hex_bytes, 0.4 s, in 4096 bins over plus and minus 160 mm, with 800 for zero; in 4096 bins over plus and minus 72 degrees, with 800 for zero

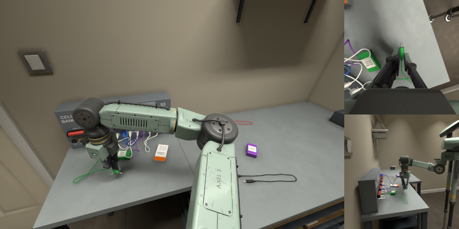R -224 457 350, 3 100 -1, -28 0 -96, 10. Base. Camera 519, 0 53 85, 100 0 0

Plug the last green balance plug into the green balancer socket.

81D8024EE7CE809C77FF8800800800
